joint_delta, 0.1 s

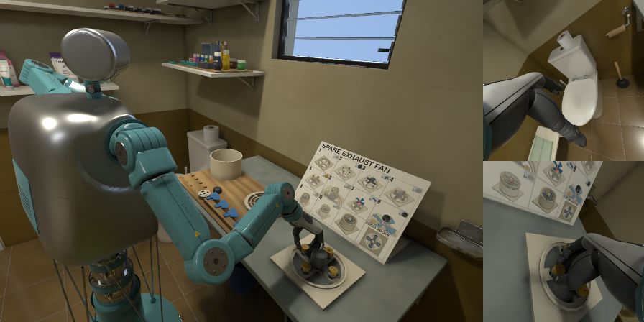R joints 2 45 11 107 15 -87 59, 418 -536 45, 0 0 -100, 53 -85 0, 22, tips 12 28 124, 24 65 125, 6 64 124. L joints 28 112 -45 136 45 -48 86, 365 446 157, 0 0 -100, -91 -42 0, 96, tips 15 12 123, 21 -106 124, 4 -106 125. Torso joints 317. Base. Camera -194 -767 627, 69 59 -42, 66 -75 4

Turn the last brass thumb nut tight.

R465520523502551559437501t502500500i500500500m500501500 L501501499501500500501500 B500500500
